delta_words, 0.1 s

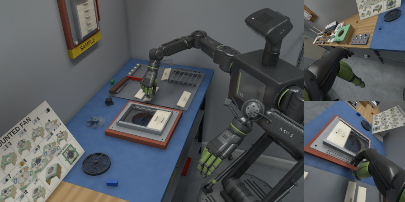R -26 852 1314, 5 100 7, -50 9 -86, 14, tips 15 32 124, 24 61 126, 6 61 125, -10 40 66, -21 39 60. L 190 711 667, 0 100 0, 91 0 41, 96, tips 15 12 123, 21 -106 124, 4 -106 125, -13 -107 122, -28 -104 102. Base. Camera 1744, -2 56 83, 100 3 0

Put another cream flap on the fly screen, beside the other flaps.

R left 3 down 2 away 27 tipaway 1 cw 15 tipright 1 open 1t500500500i500500500m500500500r500500500l500500500 L right 0 B500500500
